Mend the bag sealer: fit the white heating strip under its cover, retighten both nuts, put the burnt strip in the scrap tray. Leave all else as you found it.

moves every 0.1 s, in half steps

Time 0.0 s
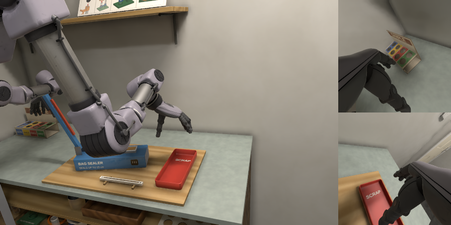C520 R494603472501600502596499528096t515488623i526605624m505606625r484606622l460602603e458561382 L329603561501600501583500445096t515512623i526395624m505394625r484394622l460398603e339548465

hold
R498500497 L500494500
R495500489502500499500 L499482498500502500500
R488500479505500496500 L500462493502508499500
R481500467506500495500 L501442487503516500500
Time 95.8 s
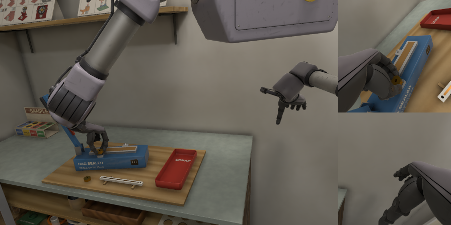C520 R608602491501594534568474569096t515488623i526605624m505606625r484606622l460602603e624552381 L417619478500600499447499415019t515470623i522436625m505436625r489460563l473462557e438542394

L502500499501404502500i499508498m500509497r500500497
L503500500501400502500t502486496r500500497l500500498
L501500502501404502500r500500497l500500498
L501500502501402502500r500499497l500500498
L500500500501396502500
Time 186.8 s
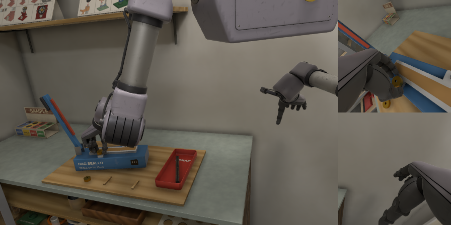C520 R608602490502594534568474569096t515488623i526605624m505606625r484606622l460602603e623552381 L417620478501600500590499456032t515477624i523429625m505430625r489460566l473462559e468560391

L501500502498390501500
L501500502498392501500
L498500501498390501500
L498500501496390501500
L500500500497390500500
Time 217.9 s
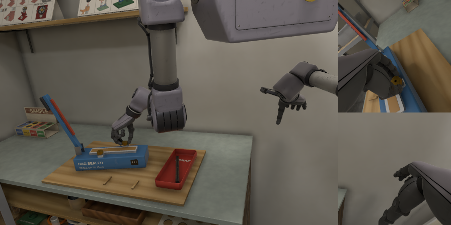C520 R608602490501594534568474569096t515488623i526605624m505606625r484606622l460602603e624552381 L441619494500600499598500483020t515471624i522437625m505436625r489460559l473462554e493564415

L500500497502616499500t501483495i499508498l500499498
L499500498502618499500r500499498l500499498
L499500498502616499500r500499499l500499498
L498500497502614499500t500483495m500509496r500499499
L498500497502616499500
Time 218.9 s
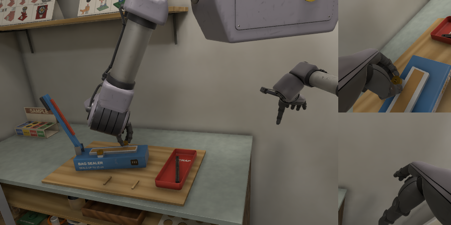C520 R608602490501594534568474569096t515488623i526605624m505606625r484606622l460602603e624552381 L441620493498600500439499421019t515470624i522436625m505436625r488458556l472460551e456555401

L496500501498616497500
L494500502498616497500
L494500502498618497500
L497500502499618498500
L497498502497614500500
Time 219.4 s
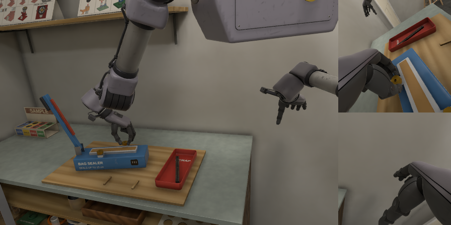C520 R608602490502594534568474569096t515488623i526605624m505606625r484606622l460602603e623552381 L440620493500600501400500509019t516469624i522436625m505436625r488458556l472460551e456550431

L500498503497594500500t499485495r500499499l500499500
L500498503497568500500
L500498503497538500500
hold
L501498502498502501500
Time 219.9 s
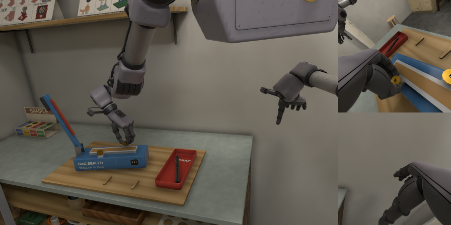C520 R608602490502594534568474569096t515488623i526605624m505606625r484606622l460602603e623552381 L440620493500600500413500549019t514469624i522436625m505435625r488457555l472459551e462544447

hold
hold
L500498503500494500500t500489497i500507498m500508497
L500498503500484500500t500496499i500502499m500503499
L501498502500466500500t500501500i500499500m500499500
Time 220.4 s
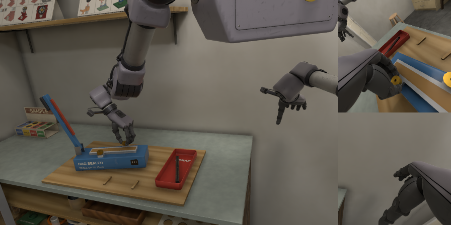C520 R608602490501594534568474569096t515488623i526605624m505606625r484606622l460602603e624552381 L440619493500600501410499543020t514470624i522435625m505435625r488457555l472459551e462545446

L500500503499448498500
L500500500499422498500t500501500i500499500m500499500
L499500498500400500500m500499500
L499500496500390500500t500503500i500499500m500497500
L500500497502390499500t500504500i500497500m500496500
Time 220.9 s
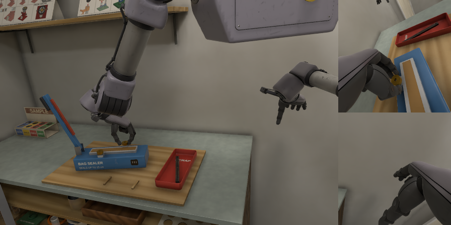C520 R608602490501594534568474569096t515488623i526605624m505606625r484606622l460602603e624552381 L440620493499600499405499468026t514473624i522432626m505432625r488457555l472459551e455551424

L503498500502388499500i500496500
L504500499502386499500r500500501
L504500499502388499500t501501500i500499500r500502505l500502504
L502500499502390499500t501501500i500501500r500503506l500501504
L501500502502388499500r500502507l500501504
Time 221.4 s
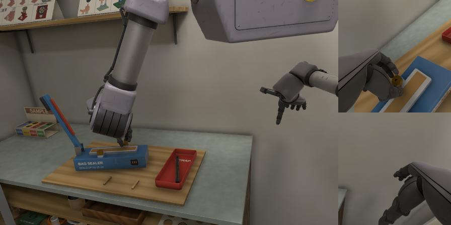C520 R608602490501594534568474569096t515488623i526605624m505606625r484606622l460602603e624552381 L440619493500600499473499404031t515476624i523429626m505429626r489460561l473461555e458556398

L501502502503388500500r500501505l500501504
L501500502501388502500r500500504l500501504
L501500502501388502500l500501503
L501500502500386503500
L502502503500386503500
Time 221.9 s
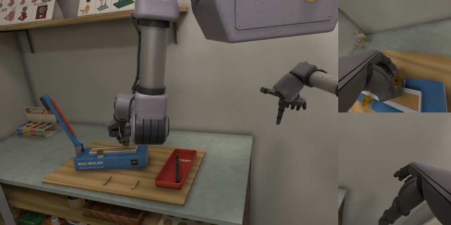C520 R608602490502594534568474569096t515488623i526605624m505606625r484606622l460602603e623552381 L441619493501600500565499424031t515476624i523430626m505429626r489460566l473462559e481564397

L500502503500388503500
L500500503500388503500
L500500503498386501500
L500500503498388501500
L498500501497388502500
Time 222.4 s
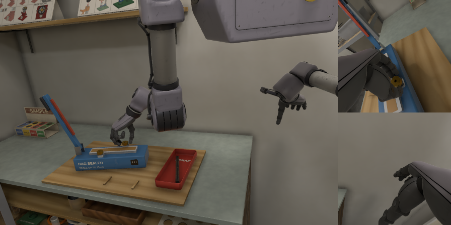C520 R608602491502594534568474569096t515488623i526605624m505606625r484606622l460602603e623552381 L440620494501600501600499510031t515476624i523430626m505429626r489460566l473462559e493564416

L498498501496388501500
L498498501497386500500
L497498500497390500500
L499498498497410500500
L500498500497432500500
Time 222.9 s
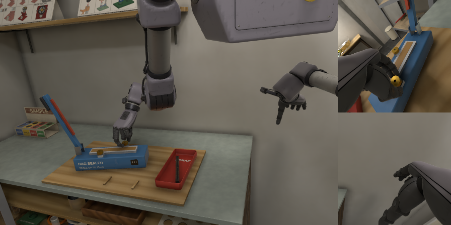C520 R608602491501594534568474569096t515488623i526605624m505606625r484606622l460602603e623552381 L440620494500600501555499583031t515476624i523430626m505429626r489460566l473462559e487555440

L502498499497464500500
hold
hold
hold
Lt500499501i500502500m500502500
Lt500496501i499506500m500505500
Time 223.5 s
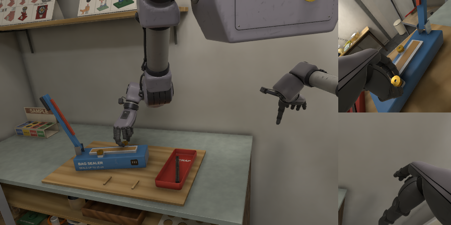C520 R608602490501594534568474569096t515488623i526605624m505606625r484606622l460602603e624552381 L440619494500600500547500588030t515476625i522431626m505430626r489460566l473462559e485553444

L500500500500502500500t500495500m500505500
L500500500500506500500t500494500i499506500m500506500
L500500500500510500500t500494500i499506500m500506500
L500500500500514500500t500497499i500503499m500502499
L501500502500524500500t501490497i500505498m500504498r500500499l500500499
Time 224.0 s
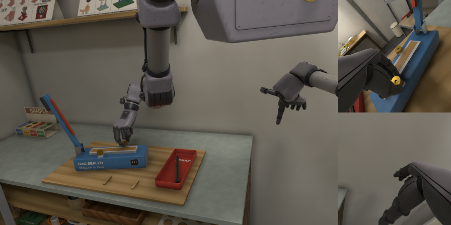C520 R608602490501594534568474569096t515488623i526605624m505606625r484606622l460602603e623552381 L440619494500600500554500584021t515472625i522436626m505435626r489460566l473462559e486554443

L501500502500536500500t501484494i499508497m500507496r500500497l500500497
L500500500500554500500t501483494i499509497m500508496
L500500500500572500500t501483495i499511497m500509497r500500497l500500498
L500500500501590502500i499510497m500509497r500500497l500500498
L502500499501604502500l500500498
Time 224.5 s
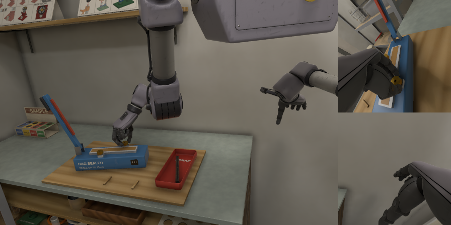C520 R608602490501594534568474569096t515488623i526605624m505606625r484606622l460602603e624552381 L440620494500600500592500539019t515471624i522437625m505436625r489460561l473462555e491560430

L502500499500612500500r500500497l500500498
L502500499500616500500
L500500497502614499500r500499497l500499498
L500500497502612499500
L499500498502614499500
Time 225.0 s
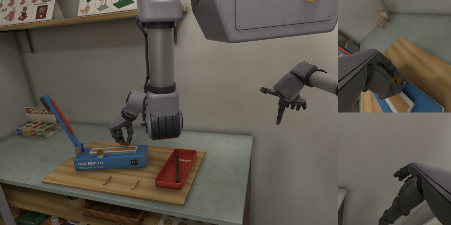C520 R608602490501594534568474569096t515488623i526605624m505606625r484606622l460602603e624552381 L441620494500600499583500444019t515471624i522437625m505436625r488459557l473461553e490565405

L499500498502612499500r500499499l500499498
L498500497502614499500
L498500497502614499500
L496500498500614497500
L496500498500612497500
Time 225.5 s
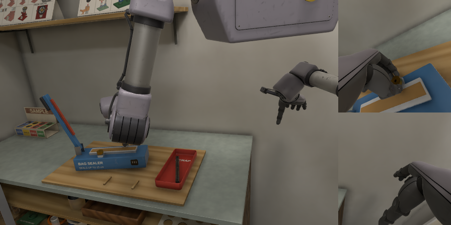C520 R608602490501594534568474569096t515488623i526605624m505606625r484606622l460602603e624552381 L441620493499600500497500400019t515471624i522437625m505436625r488458556l472460551e469560394

L496500498500614497500
L496500498499614498500
L496500501499616498500
L496500501498614497500
L496498501498614497500
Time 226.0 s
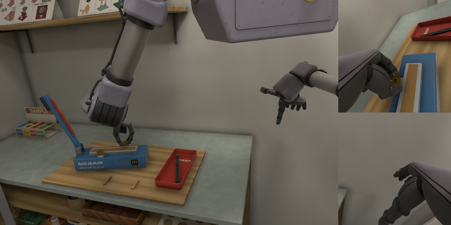C520 R608602490502594534568474569096t515488623i526605624m505606625r484606622l460602603e623552381 L440620493499600500415499448019t516470624i522436625m505436625r488458556l472460551e453553410

L496500501498612497500
L496500501499616498500
L497498502497610500500
L498498501497592500500
L500498503497568500500
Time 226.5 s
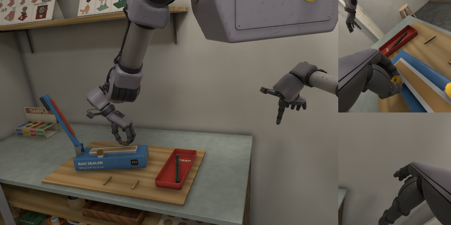C520 R608602491502594534568474569096t515488623i526605624m505606625r484606622l460602603e623552381 L440620493500600501406500535019t516470624i522436626m505436625r488458556l472460551e459547441

L500498503497536500500
hold
L500498500
L500498500498500501500
Lt499484495i499511497r500499499l500499500
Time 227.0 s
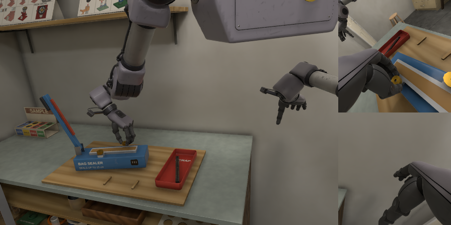C520 R608602490502594534568474569096t515488623i526605624m505606625r484606622l460602603e623552381 L440620493500600500411500545019t516470624i522436625m505436625r488458556l472460551e462545446

hold
Lt500488497i499508498m500507498
L500498503500494500500t501496499i500502499m500502499r500500501
L500500503500486500500t501500500i500499500m500500499r500501501l500501500
L498500501500468500500t501500500i500499500m500499500
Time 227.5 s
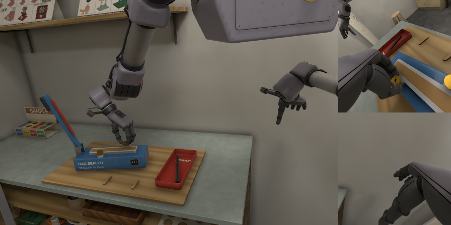C520 R608602490501594534568474569096t515488623i526605624m505606625r484606622l460602603e624552381 L440620493500600500408500539022t515471624i522434626m505434625r488458556l472460551e461545445

L500500500500448500500t501501500i500499500
L499500498500424500500m500499500
L499500498500404500500t500503500i500498500m500497500
L500500497502394499500t500505500i500496500m500495500r500501503l500501502
L502500499502392499500i500496499r500501505l500501504
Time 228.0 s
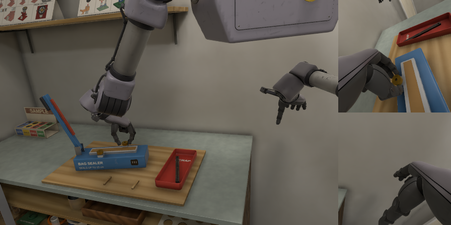C520 R608602491501594534568474569096t515488623i526605624m505606625r484606622l460602603e624552381 L440619493499600499406499465030t515475625i523430626m505430626r488459558l473461552e454551424

L503502498502390499500m500499500r500502506l500501506
L502502499502392499500i500500499r500501506l500501505
L503502498503392500500l500501504
L503500500503392500500i500501501r500500503
L503500500503394500500i500500501
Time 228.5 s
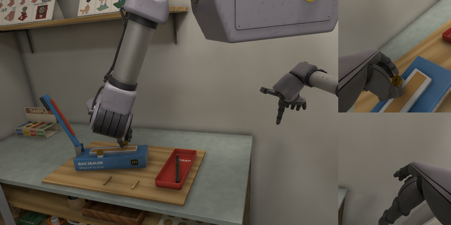C520 R608602490501594534568474569096t515488623i526605624m505606625r484606622l460602603e624552381 L440619493500600499474499403032t515477625i523429625m505430626r489460566l473463559e458556398

L501500502503390500500l500500501
L501502502501392502500
L501502502500392503500
L501502502500392503500
L501500502500392503500
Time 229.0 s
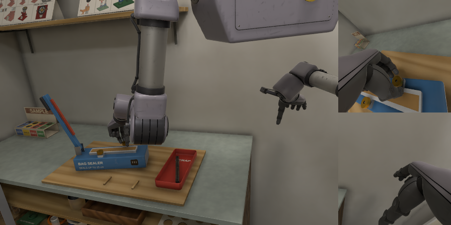C520 R608602490502594534568474569096t515488623i526605624m505606625r484606622l460602603e623552381 L440620494501600500563499422032t515477625i523429626m505430626r489460566l473463559e481563397

L501500502500390503500
L501500502500392503500
L500502503497392502500
L500500503497390502500
L500498503498392501500
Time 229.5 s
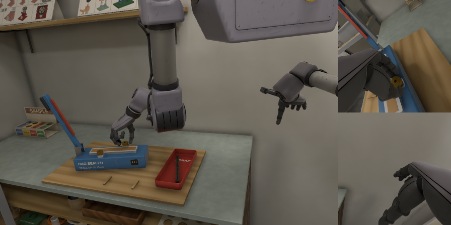C520 R608602491502594534568474569096t515488623i526605624m505606625r484606622l460602603e623552381 L440620494501600501600499506032t515477625i523429626m505430626r489460566l473463559e493564416

L500500500498392501500
L499500498497394500500
L498498501496396501500
L499498498496412501500
L499498498497434500500
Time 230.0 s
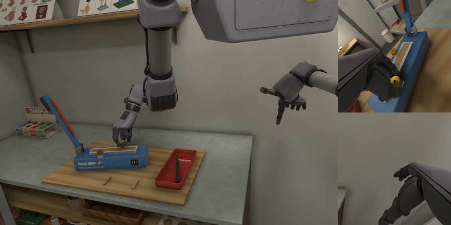C520 R608602491501594534568474569096t515488623i526605624m505606625r484606622l460602603e623552381 L440620494500600501561500579032t515477625i523429626m505430626r489460566l473463559e488556439

L500498497497464500500
L502498499497486500500
L502500499
hold
Lt500498500i500503500m500503500
Lt500495500i499506500m500506500
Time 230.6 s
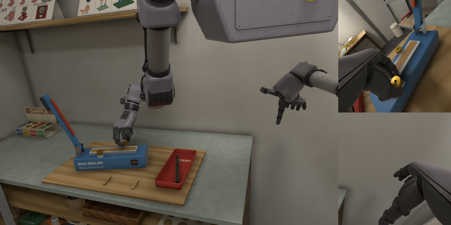C520 R608602490501594534568474569096t515488623i526605624m505606625r484606622l460602603e624552381 L440620494500600500553500585031t515476625i523430626m505430626r489460566l473463559e486554443

L500500500500502500500t500495500i499506500
L500500500500504500500t500495500i499507500m500506500
L500500500500506500500t500495500i499507500m500501500
L501500502500508500500t500497499i500503499m500502499
L501502502500514500500t500491497i500505498m500505497r500500498l500500499
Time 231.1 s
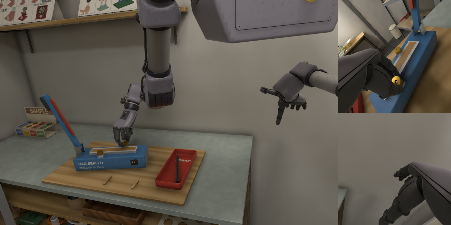C520 R608602490501594534568474569096t515488623i526605624m505606625r484606622l460602603e623552381 L440619494500600500556500583021t515472625i522437626m505435626r489460566l473463559e487554442

L501502502500524500500t501487496i500506497m500507497r500500497l500500497
L501500502500536500500i499507498r500500497
L503500500502554499500m500507498r500500497l500500497
L503500500502572499500r500500497l500500498
L502500499500588500500t500489497r500500497l500500498
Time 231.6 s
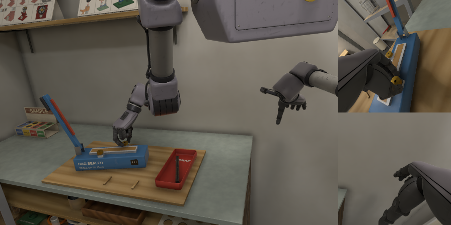C520 R608602490501594534568474569096t515488623i526605624m505606625r484606622l460602603e623552381 L440620494500600500583500555019t516471624i522437626m505436626r489460561l473463556e491559433

L502500499500600500500t500487496i499508497m500508497r500500497l500500498
L502500499500610500500t500485496r500499497l500499498
L500500497503612500500t500483495i499509497m500509496l500499498
L500500497503612500500r500499498l500499498
L500500497502612499500r500499499
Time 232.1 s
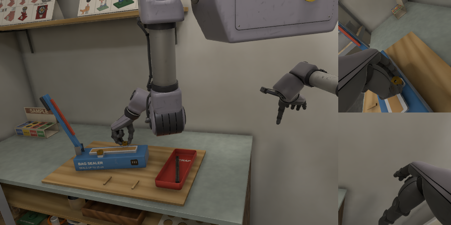C520 R608602491501594534568474569096t515488623i526605624m505606625r484606622l460602603e624552381 L441620494500600500594500466019t516471624i522437625m505436625r488459557l473462552e491565409

L500500497500608500500r500499499l500499499
L498500497502608499500
L498500497502610499500
L498500497502610499500t499483495r500499499l500499499
L496500498502612499500
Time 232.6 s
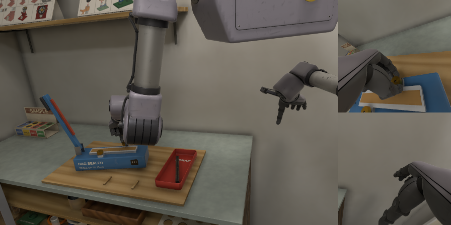C520 R608602490501594534568474569096t515488623i526605624m505606625r484606622l460602603e624552381 L441620494499600499527500404019t516471624i522437625m505437625r488458556l472460551e474562395

L496500498500610497500
L494500499499608498500
L494500499499610498500
L494500499500610497500
L493500500500610497500
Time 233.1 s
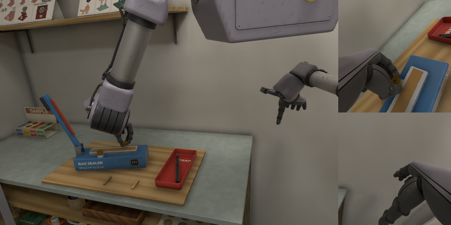C520 R608602490501594534568474569096t515488623i526605624m505606625r484606622l460602603e624552381 L441620493499600500436499423019t516471624i522437625m505437625r488457556l472460551e455555404

L494500502500610497500
L494500502499612498500
L495500504499610498500
L496498505497606500500
L498498504497590500500
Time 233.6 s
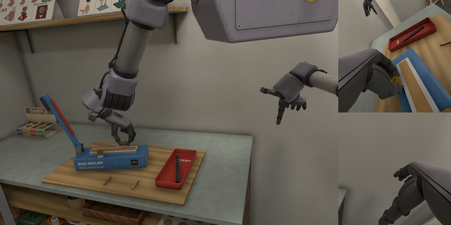C520 R608602490502594534568474569096t515488623i526605624m505606625r484606622l460602603e623552381 L440620493500600501400500508019t516470624i522437625m505436625r488457556l472460551e457549434

L499498506497566500500
L501498504500536500500
L501498504
hold
hold
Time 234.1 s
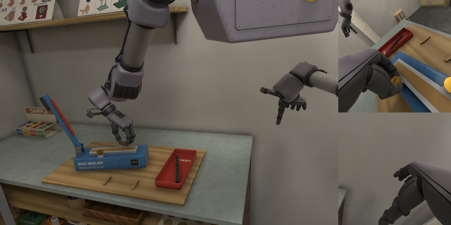C520 R608602490502594534568474569096t515488623i526605624m505606625r484606622l460602603e623552381 L440620493500600501407500538019t516470624i522437625m505436625r488457556l472460551e460546444

L501498504498494501500t499488497i499507498m500507498
L501498504498486501500t500496499i500503499m500503499
L500500503500468500500t500501500i500499500m500500499
L500500503502448499500m500499500
L500500503500420500500
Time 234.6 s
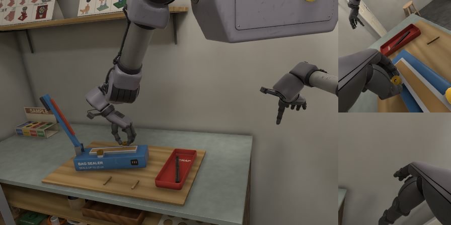C520 R608602490501594534568474569096t515488623i526605624m505606625r484606622l460602603e624552381 L440620493499600500402499518022t516471624i522434626m505434625r488457556l472460551e458548438

L500500500499402498500t500501500i500500499m500499500
L500500497500390497500t500503500i500498500m500497500
L502498499502392499500t500506500i500496500m500496500r500501503l500501502
L503498500502390499500t500504500i500495500m500497500r500501505l500501504
L503498500502390499500i500497500r500501505l500501505
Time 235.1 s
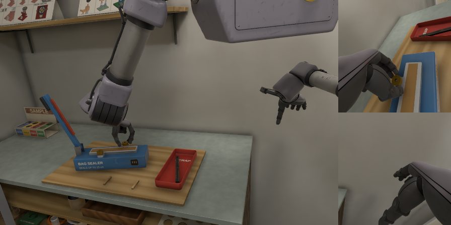C520 R608602491501594534568474569096t515488623i526605624m505606625r484606622l460602603e624552381 L440620493499600499424499435031t515476624i523430625m505430625r488458558l472461553e454554409

L502500499502390499500r500501506l500501505
L501500502502388499500i500501500r500501505l500501504
L504500502502390499500r500501504l500501503
L504500502503390500500l500501502
L501500502503390500500
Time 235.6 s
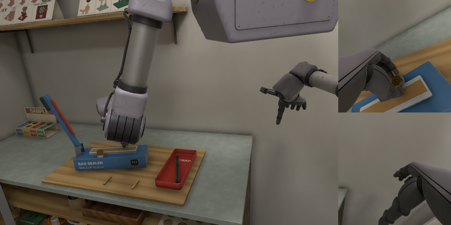C520 R608602490502594534568474569096t515488623i526605624m505606625r484606622l460602603e623552381 L440620493500600499510499400032t515477624i523430625m505430625r489460565l473462559e469560394

L501500502501390502500
L500500503500388500500
L501500504500388500500
L500500503500388503500
L500500503500388503500
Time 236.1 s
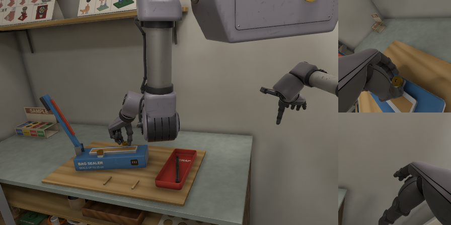C520 R608602490502594534568474569096t515488623i526605624m505606625r484606622l460602603e623552381 L440620493501600500587499450032t515477624i523430625m505430625r489460566l473463559e489565404

L500500503498390501500
L498500504498388501500
L498498504498390501500
L498498501498394501500
L499498498498410501500
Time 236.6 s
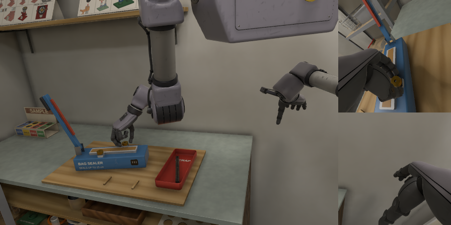C520 R608602491502594534568474569096t515488623i526605624m505606625r484606622l460602603e623552381 L440620494501600501591499540032t515477624i523430625m505430625r489460566l473463559e492561428

L499498498498432501500
L499500498498462501500
hold
L500500500499496498500
hold
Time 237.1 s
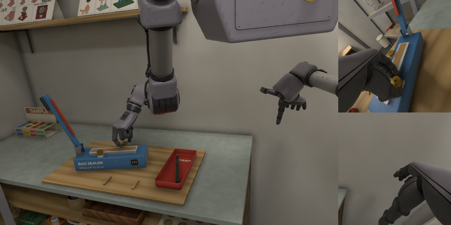C520 R608602490501594534568474569096t515488623i526605624m505606625r484606622l460602603e623552381 L440620494500600500574500567032t515477624i523430625m505430625r489460566l473463559e489558436

hold
L500500500500502500500t500499500i500502500m500502500
Lt500495500i500505500m500505500
L500500500500504500500i500505500m500505500
L500500500500506500500t500496500i499505500m500505500
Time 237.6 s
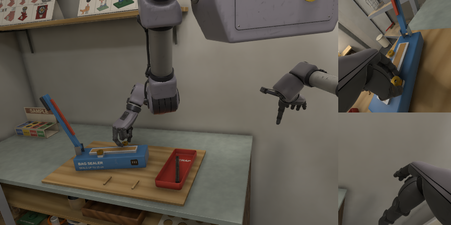C520 R608602491501594534568474569096t515488623i526605624m505606625r484606622l460602603e623552381 L440620494500600500575500566024t515473624i522434625m505434625r489460566l473463559e489558436

L502500499500508500500t500496500i499505500m500505500
L502500499500514500500t499501500i499506500m500501500
L503500500500524500500t500496499i500503499m500503499
L503502500500536500500t501486496i500506497m500506497r500500498l500499498
L501502502500554500500t502478493i499510496m500510495r500500497l500500497
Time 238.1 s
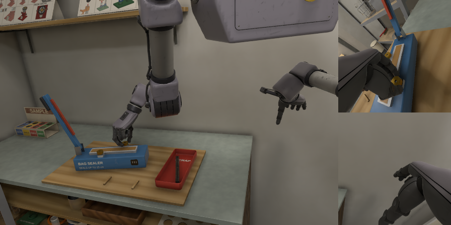C520 R608602490501594534568474569096t515488623i526605624m505606625r484606622l460602603e623552381 L440620494500600500585500553020t516471624i522436625m505436626r489460565l473462559e491560432

L501500502500572500500t501478492i499512496m500511495r500500497
L500500500500590500500t501482494i499510497m500509496r500500497l500500498
L500500500503606500500t500486496i499508498m500508497r500500497l500500498
L502500499503612500500l500500498
L502500499500612500500t501483495i499509497r500499497l500500498
